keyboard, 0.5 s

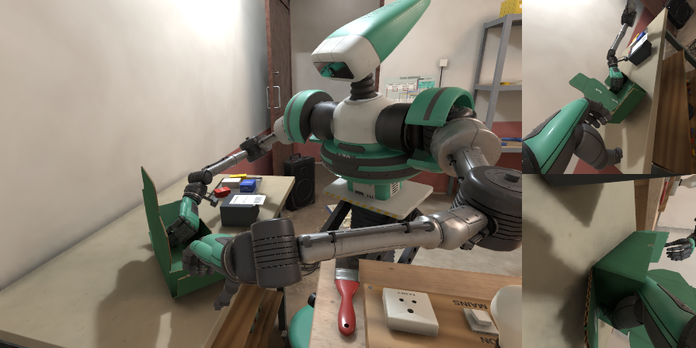R -294 435 732, -72 59 -36, 56 19 -81, 0, tips 16 43 123, 16 55 125, 3 51 126, -12 48 120, -28 49 109. L -102 326 402, -41 90 16, 39 33 -86, 52, tips 15 -13 124, 21 -80 125, 4 -80 125, -12 -81 122, -28 -83 109. Base. Camera 456, -2 31 95, 100 6 0

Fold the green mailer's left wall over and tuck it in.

L> a19 f58 w11 e2 j9
